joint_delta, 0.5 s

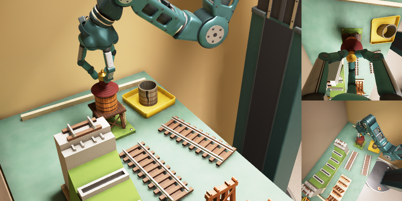R joints 13 13 116 -10 -90 -168, 471 -111 193, 0 0 -100, -88 48 0, 21, tips 0 -19 151, 15 9 150, -17 10 152. Torso joints 777. Base. Camera 790 679 726, -41 -69 -60, -85 52 -2

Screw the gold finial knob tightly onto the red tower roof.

R460522469338439709496t500530481i467481473m538478469 B500500500
